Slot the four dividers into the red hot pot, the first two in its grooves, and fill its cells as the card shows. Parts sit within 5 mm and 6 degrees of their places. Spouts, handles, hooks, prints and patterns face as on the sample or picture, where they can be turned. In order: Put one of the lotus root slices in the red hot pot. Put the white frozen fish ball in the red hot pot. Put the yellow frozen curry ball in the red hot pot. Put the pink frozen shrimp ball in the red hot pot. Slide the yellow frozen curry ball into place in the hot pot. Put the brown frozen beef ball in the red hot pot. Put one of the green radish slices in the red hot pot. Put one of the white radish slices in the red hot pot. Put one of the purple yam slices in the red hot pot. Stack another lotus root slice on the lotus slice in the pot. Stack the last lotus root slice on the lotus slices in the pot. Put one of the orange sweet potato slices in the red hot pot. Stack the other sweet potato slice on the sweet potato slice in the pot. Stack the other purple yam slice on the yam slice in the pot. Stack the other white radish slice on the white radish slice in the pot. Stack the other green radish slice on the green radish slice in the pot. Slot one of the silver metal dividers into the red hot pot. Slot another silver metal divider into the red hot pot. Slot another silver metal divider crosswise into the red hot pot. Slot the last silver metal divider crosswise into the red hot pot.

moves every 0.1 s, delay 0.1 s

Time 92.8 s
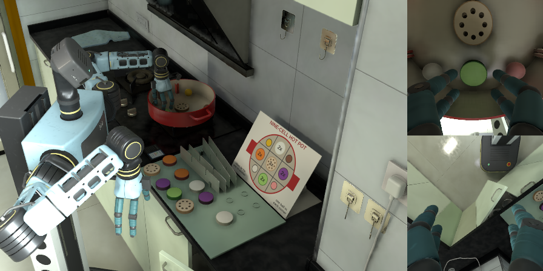C535 R455723471500600500518500598112t519434631i519566631m481566631r481434631e399699431 L458773691500600500550500413054t519535631i519465631m481465631r481535631e384719673

L529480448500509500500
L533492441500509500500e534500513
L534499439499509500500e540501513
L534503437499509500500e546504513
L533505437499509500500
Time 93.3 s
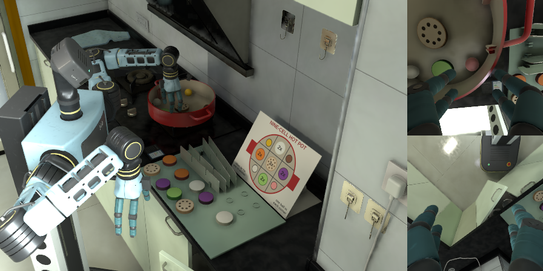C535 R456723471500600500518500598112t519434631i519566631m481566631r481434631e399699431 L469764673500600501540501408059t519538631i519463631m481463631r481538631e395717678

L531505436499510500500
L530506435499510500500
L529508434499510499500
L528509434499510499500
L526510434499511499500
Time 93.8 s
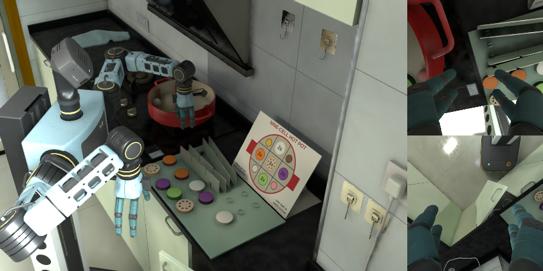C535 R456723471500600500518500598112t519434631i519566631m481566631r481434631e399699431 L483767647499600501526501404059t519538631i519462631m481463631r481538631e418718681

L525511434499511499500
L524512434499511499500
L524514434499511500500
L523514434499511500500e561505467
L522515433499510499500e558506460
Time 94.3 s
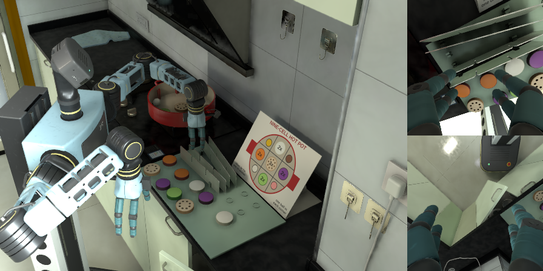C535 R456723471500600500518500598112t519434631i519566631m481566631r481434631e399699431 L494771619500600501511501401059t519538631i519462631m481463631r481538631e446720674

L521515433499510499500e553505457
L521516433499510499500
L521516434499510499500
L521516434499509499500
L521516434499509499500
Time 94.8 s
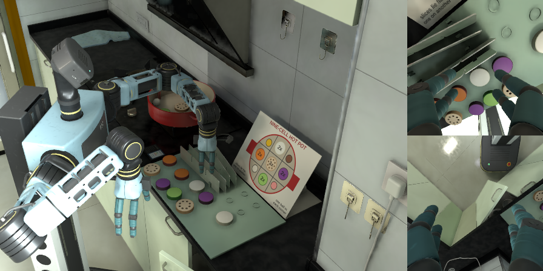C535 R456723471500600500518500598112t519434631i519566631m481566631r481434631e399699431 L505778588499600501494501400059t519538631i519462631m481463631r481538631e469723655

L521516434499509499500
L521516434499508499500
L520518435499507499500
L518521442499506498500e513506438
L515524451499506498500e507508445
